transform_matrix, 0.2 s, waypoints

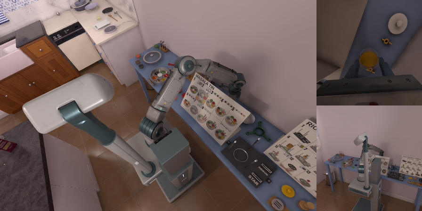R -31 -573 64, 0 0 -100, 50 -87 0, 53. Base. Camera -330 55 993, 54 -19 -82, -55 -82 -18
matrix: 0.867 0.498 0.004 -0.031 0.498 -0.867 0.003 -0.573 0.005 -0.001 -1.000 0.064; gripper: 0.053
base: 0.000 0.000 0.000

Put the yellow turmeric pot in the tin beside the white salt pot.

matrix: 0.867 0.499 0.003 -0.031 0.499 -0.867 0.004 -0.573 0.005 -0.002 -1.000 0.110; gripper: 0.041
base: 0.000 0.000 0.001
